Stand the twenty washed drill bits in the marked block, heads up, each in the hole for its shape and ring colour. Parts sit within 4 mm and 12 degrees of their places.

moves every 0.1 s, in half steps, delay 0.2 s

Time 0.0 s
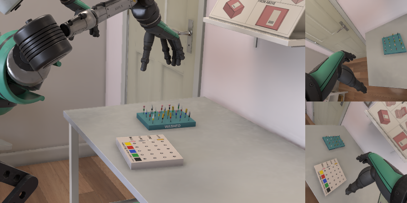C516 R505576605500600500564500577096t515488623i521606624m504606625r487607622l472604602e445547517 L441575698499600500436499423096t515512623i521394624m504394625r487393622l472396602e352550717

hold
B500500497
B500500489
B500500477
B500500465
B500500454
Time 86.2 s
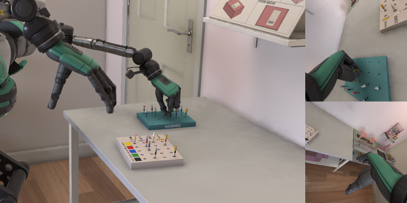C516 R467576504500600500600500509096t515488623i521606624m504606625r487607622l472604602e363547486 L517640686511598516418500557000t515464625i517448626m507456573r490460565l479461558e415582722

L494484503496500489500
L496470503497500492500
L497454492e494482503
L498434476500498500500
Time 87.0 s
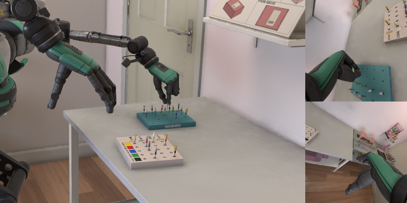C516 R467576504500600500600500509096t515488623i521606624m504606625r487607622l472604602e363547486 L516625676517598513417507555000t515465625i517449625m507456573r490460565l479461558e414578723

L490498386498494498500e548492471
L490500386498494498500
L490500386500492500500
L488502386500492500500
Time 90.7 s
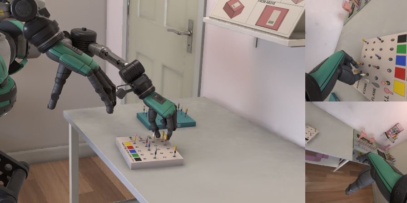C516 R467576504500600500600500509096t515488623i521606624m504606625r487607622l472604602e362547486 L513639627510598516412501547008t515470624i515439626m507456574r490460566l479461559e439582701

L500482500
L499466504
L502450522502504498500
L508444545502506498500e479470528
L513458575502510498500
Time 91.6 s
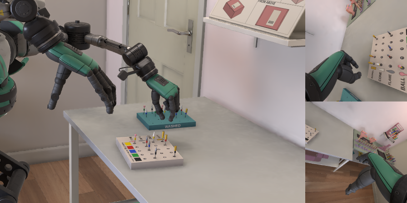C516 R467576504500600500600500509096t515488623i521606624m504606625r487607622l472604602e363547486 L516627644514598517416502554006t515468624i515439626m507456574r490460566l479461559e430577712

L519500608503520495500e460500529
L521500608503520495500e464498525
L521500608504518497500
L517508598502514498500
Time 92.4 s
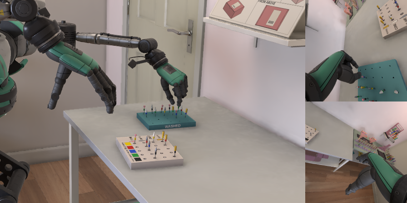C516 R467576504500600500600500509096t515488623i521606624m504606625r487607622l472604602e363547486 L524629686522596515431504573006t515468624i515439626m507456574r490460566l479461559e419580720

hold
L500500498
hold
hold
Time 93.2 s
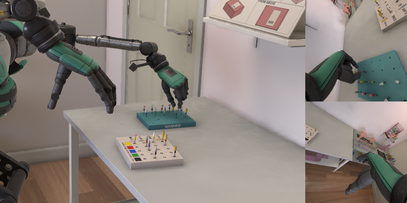C516 R467576504500600500600500509096t515488623i521606624m504606625r487607622l472604602e363547486 L524633688523596516432504573006t515468624i515439626m507456574r490460566l479461559e418581720

L502534502
L503530504
L500522502
hold
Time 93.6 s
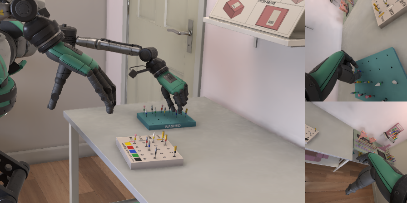C516 R467576504500600500600500509096t515488623i521606624m504606625r487607622l472604602e363547486 L525639688523595520432501573006t515468624i515439626m507456574r490460566l479461559e419583720

L500502500
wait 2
Lt500498500i501504500
Lt500496500i501506500
Li501506500
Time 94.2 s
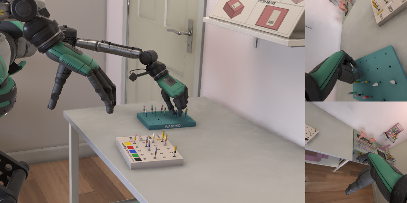C516 R467576504500600500600500509096t515488623i521606624m504606625r487607622l472604602e363547486 L525640688523595520432502573006t515468624i515439626m507456574r490460566l479461559e419583720

Lt499496500i500506500
Lt499496500i500506499
Lt500496500
Lt500499499
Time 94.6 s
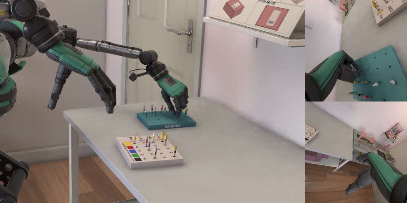C516 R467576504500600500600500509096t515488623i521606624m504606625r487607622l472604602e363547486 L525640688523595520432501573000t515464624i516445626m507456574r490460566l479461559e419583720

Li500502499m500501499r500500499
Ll500500499
Lt501499500m500500498
Li500501500
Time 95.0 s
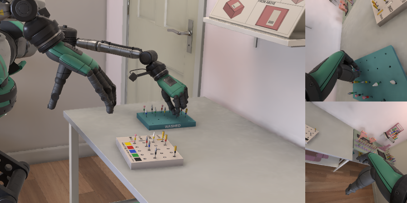C516 R467576504500600500600500509096t515488623i521606624m504606625r487607622l472604602e363547486 L525640688523595520432502573000t515464624i516447625m507456574r490460565l479461559e419583720

L500500500498500500500
L500496502492500503500
L501488504487500506500
L501478504489500506500r500500499
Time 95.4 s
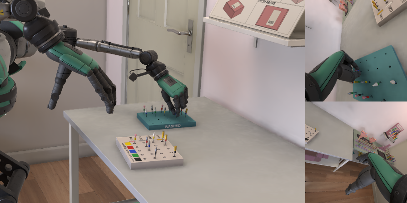C516 R467576504500600500600500509096t515488623i521606624m504606625r487607622l472604602e363547486 L525640688523595519432502573000t515464624i516447626m507456572r490460565l479461558e419584719

L500468500t500498499e502484500
L496448490500498500500
L490434475500496500500
L478444445500494500500t500499500
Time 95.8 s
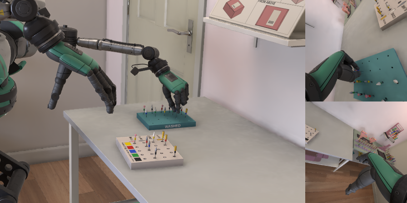C516 R467576504500600500600500509096t515488623i521606624m504606625r487607622l472604602e362547486 L525635688520597513432504573000t515464624i516447626m507456572r490460564l479461558e419581720

L470462420500492500500
L465482405498490500500
L464492399498490500500
L464500397498488502500e515488491
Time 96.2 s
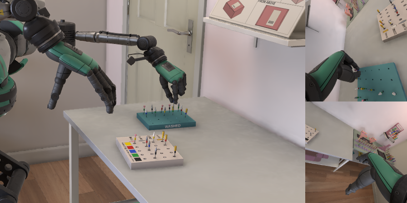C516 R467576504500600500600500509096t515488623i521606624m504606625r487607622l472604602e362547486 L520625676520597514428504570000t515464624i516447626m507456572r490460564l479461558e418578720

L464500399498488502500
L464500399498488500500
L462500399498488500500
L462500399498486500500
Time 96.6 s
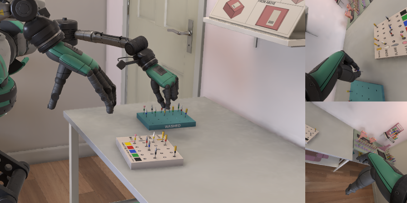C516 R467576504500600500600500509096t515488623i521606624m504606625r487607622l472604602e363547486 L512624655518597515423504563000t515464624i516447626m507456572r490460564l479461558e423576717

L464500399498486500500e548494461
L464500399498488500500e551492454
L464500399500488502500e554494448
L462502399500488502500e554498440
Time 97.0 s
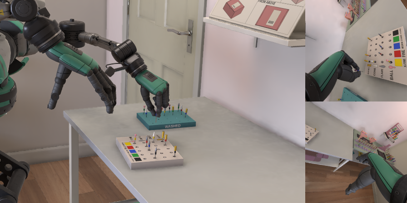C516 R467576504500600500600500509096t515488623i521606624m504606625r487607622l472604602e363547486 L505625633517597515417505556000t515464624i516447626m507456572r490460564l479461558e432576710

L463510403498490500500e551502434
L469526418498492500500
L477542439500494500500
L488542466500496500500
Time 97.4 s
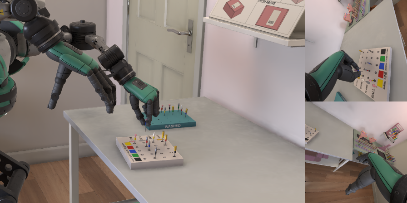C516 R467576504500600500600500509096t515488623i521606624m504606625r487607622l472604602e363547486 L497626613515598516413505549000t515464624i516447626m507456572r490460564l479461558e443576697

L496532487
L500518498
L498506500
hold
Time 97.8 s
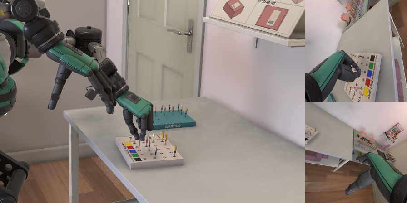C516 R467576504500600500600500509096t515488623i521606624m504606625r487607622l472604602e363547486 L495634607514598517412505547000t515464624i516447626m507456572r490460564l479461558e445580693

L500500500
hold
hold
hold
L500504502500500498500
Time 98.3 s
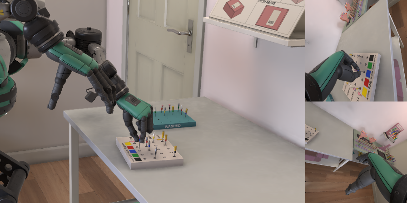C516 R467576504500600500600500509096t515488623i521606624m504606625r487607622l472604602e362547486 L495634607514598517412505547000t515464624i516447626m507456572r490460564l479461558e445580693

L500510502501500494500
L500514502
L500512500
L500514500
L500514500
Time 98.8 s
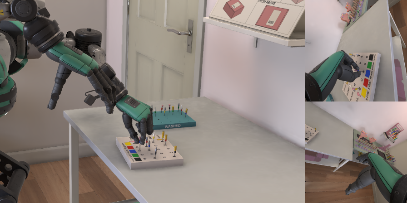C516 R467576504500600500600500509096t515488623i521606624m504606625r487607622l472604602e363547486 L495636607517597517412507547000t515464624i516447626m507456572r490460564l479461558e445581693

L500510500
hold
hold
hold
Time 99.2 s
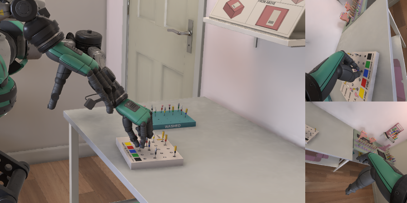C516 R467576504500600500600500509096t515488623i521606624m504606625r487607622l472604602e363547486 L495639607517597517412507547000t515464624i516447626m507456572r490460564l479461558e445582693

Li500501500
Lt500499500i500501500
L500500500t500501500i500499500
Lt500502500i500498500
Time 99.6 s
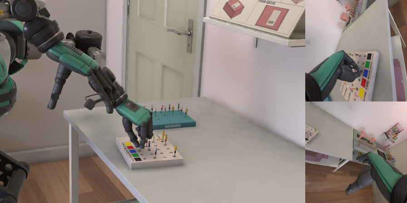C516 R467576504500600500600500509096t515488623i521606624m504606625r487607622l472604602e363547486 L495639607517597517412507547000t515464624i516446626m507456572r490460564l479461558e445582693

Lt500503500i500497500
Lt500503500i499493501
Lt500504500i498487500m500500501r500500501
Lt500503500i498488501l500500501
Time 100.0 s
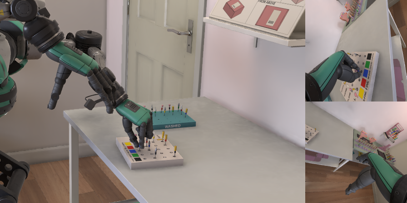C516 R467576504500600500600500509096t515488623i521606624m504606625r487607622l472604602e363547486 L495639607517597517412507547000t515466625i517448626m507456572r490460564l479461558e445582693

Lt501500500i499494499m500500502r500500502
Lt500498500i500500499
L500490500
L500476500
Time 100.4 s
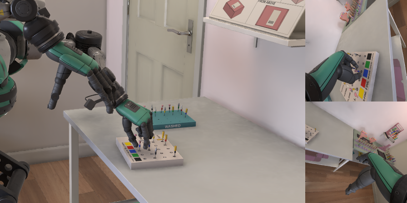C516 R467576504500600500600500509096t515488623i521606624m504606625r487607622l472604602e363547486 L495639607517597517412507547007t515469625i515438626m507456574r490460565l478461559e445582693

L504458510e497474509
L511444529e489466520
L523448553500502502500
L536470577501502504500
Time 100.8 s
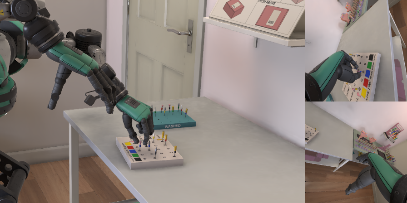C516 R467576504500600500600500509096t515488623i521606624m504606625r487607622l472604602e363547486 L496633608517597517412507547005t515468625i515439625m507456574r490460566l478461559e444578695

L543490594501502504500
L546496598501504504500
L548498597501504504500e459494546
L546500598501504504500e462492539
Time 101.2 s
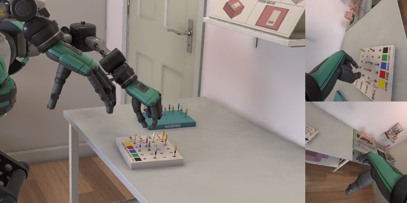C516 R467576504500600500600500509096t515488623i521606624m504606625r487607622l472604602e363547486 L503627624515597517413505549005t515468625i515439625m507456574r490460566l478461559e436577706

L546498598501504504500
L546500598501506504500
L546498598501506504500
L546500598501504504500
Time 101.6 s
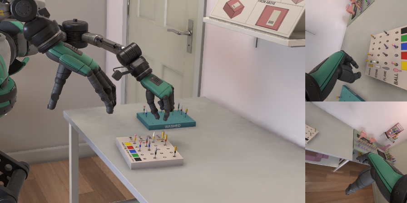C516 R467576504500600500600500509096t515488623i521606624m504606625r487607622l472604602e363547486 L513627645513598517414502552005t515468625i515439625m507456574r490460566l478461559e429576713

L546500598501504504500
L545500596501504504500e496498503
L546498598501504504500
L545498596501504504500
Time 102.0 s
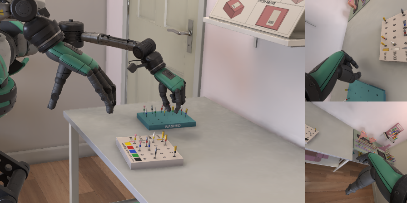C516 R467576504500600500600500509096t515488623i521606624m504606625r487607622l472604602e363547486 L522627665510598517416499555005t515468625i515439625m507456574r490460566l478461559e427577715

L542504590
L539512581502502502500
L529518560502502502500
L516522534
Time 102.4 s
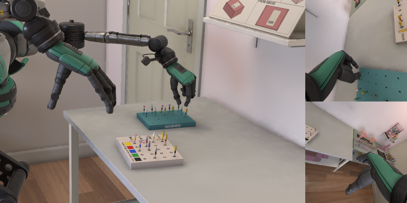C516 R467576504500600500600500509096t515488623i521606624m504606625r487607622l472604602e362547486 L531628684507598516417497556005t515468625i515439625m507456574r490460566l478461559e429579713

L507520515
hold
hold
hold
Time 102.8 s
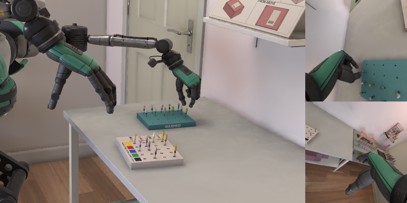C516 R467576504500600500600500509096t515488623i521606624m504606625r487607622l472604602e363547486 L535632691507598517418496557005t515468625i515439625m507456574r490460566l478461559e431580711

hold
hold
L496522501500500502500
L494544503502500502500
L496544503502500502500e502508498
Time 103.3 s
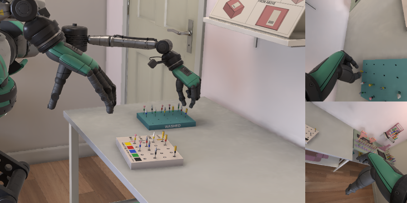C516 R467576504500600500600500509096t515488623i521606624m504606625r487607622l472604602e363547486 L535632691507598517418496557005t515468625i515439625m507456574r490460566l478461559e431581711

L498526500
hold
L498504500
hold
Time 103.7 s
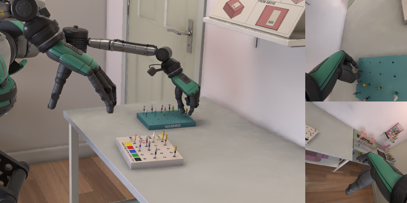C516 R467576504500600500600500509096t515488623i521606624m504606625r487607622l472604602e362547486 L534640692506598518418494557005t515468625i515439625m507456574r490460566l478461559e431582711

hold
Lt500496500i500503500
Lt500494500i500505500
hold
Lt500494500i501506500
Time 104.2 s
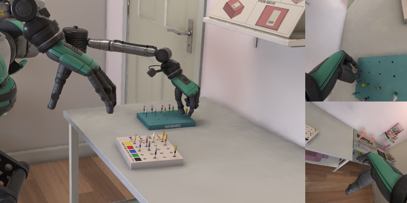C516 R467576504500600500600500509096t515488623i521606624m504606625r487607622l472604602e362547486 L534640692506598518418494557003t515466625i516440626m507456574r490460566l478461559e431582711

Lt500498500i501506500
hold
Lt500498499i500501499m499500499r500500499
Li500500499l501500499
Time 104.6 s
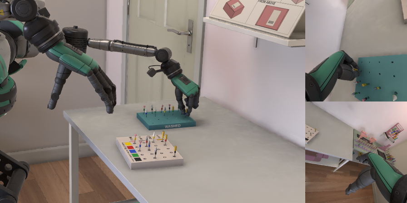C516 R467576504500600500600500509096t515488623i521606624m504606625r487607622l472604602e362547486 L534640692506598518418494557000t515462625i516445626m507456574r490460566l478461559e431582711

Lt501497499i500500499m500500498
Li500499499r500500499
hold
hold
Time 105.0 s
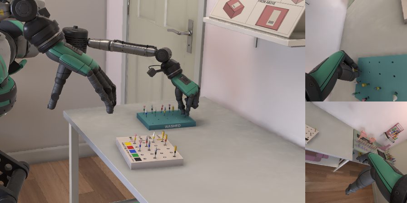C516 R467576504500600500600500509096t515488623i521606624m504606625r487607622l472604602e362547486 L534640692506598518418494557000t515464625i517448626m506456573r490460565l479461559e431582711

L496496501497500492500
L492490501495500485500
L492478503496500487500
L498464498
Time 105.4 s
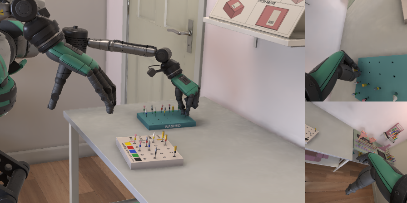C516 R467576504500600500600500509096t515488623i521606624m504606625r487607622l472604602e362547486 L533640692509598517418498557000t515464625i517448626m506456572r490460565l479461558e428583713

L498444486
L494432468
L485442438500498500500
L480464410500496500500e506478497
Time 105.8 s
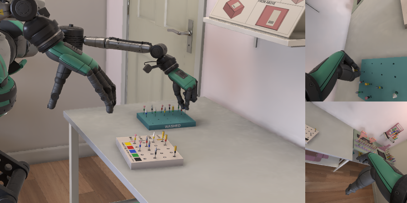C516 R467576504500600500600500509096t515488623i521606624m504606625r487607622l472604602e362547486 L533631690514598516418502557000t515464625i517448626m506456572r490460565l479461558e426580715

L477484394500496500500e511482492
L479496390500496500500e516488487
L477500390498496498500e521494482
L477500390498494498500e526494477
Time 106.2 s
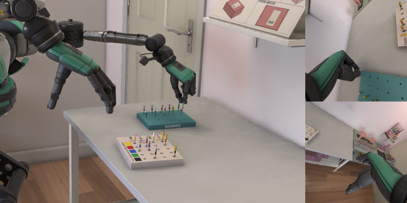C516 R467576504500600500600500509096t515488623i521606624m504606625r487607622l472604602e363547486 L529624671514598516416503555000t515464625i517448626m507456572r490460565l479461558e428576714

L477498390498494500500
L475500391500494500500
L477498390
L477500392500496500500
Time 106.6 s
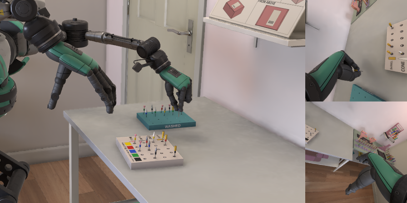C516 R467576504500600500600500509096t515488623i521606624m504606625r487607622l472604602e363547486 L524625649513598516414503551000t515464625i517448626m507456572r490460565l479461558e434575708

L477504392500494500500e541494446
L477510394e541494442
L480524408498496498500e533504447
L484540430
